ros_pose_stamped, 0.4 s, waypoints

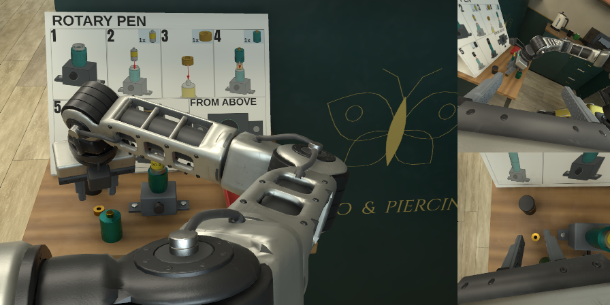R 552 -149 51, 43 6 -90, 15 -99 0, 37. L 471 105 276, -4 -94 -34, -98 -3 19, 110. Camera -119 -195 533, 82 -21 -53, -22 -97 5
right_pose: {position: {x: 0.5518, y: -0.1490, z: 0.0507}, orientation: {x: -0.973, y: -0.072, z: -0.220, w: 0.016}}
right_gripper: {position: 0.0366}
left_pose: {position: {x: 0.4705, y: 0.1054, z: 0.2757}, orientation: {x: 0.624, y: -0.530, z: 0.352, w: 0.453}}
left_gripper: {position: 0.1100}

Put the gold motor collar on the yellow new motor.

right_pose: {position: {x: 0.5516, y: -0.1496, z: 0.0179}, orientation: {x: -0.973, y: -0.072, z: -0.220, w: 0.016}}
left_pose: {position: {x: 0.4706, y: 0.1054, z: 0.2757}, orientation: {x: 0.624, y: -0.530, z: 0.352, w: 0.453}}
